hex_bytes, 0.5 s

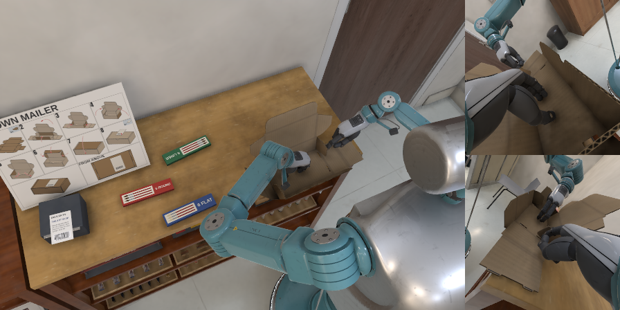R 408 1148 716, -19 98 -6, -93 -20 -31, 0, tips 33 78 95, 28 108 122, 5 40 64. L 242 1147 603, -4 100 8, -89 0 -46, 35, tips 15 -20 124, 21 -69 124, 5 -71 125. Base. Camera 1964, 3 87 50, 100 -3 0

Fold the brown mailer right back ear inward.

7DAA428F17F878AA0BFFF80080080080E804804800800800800800800800800800CF37FE8378118027CC8118017F4807800800800
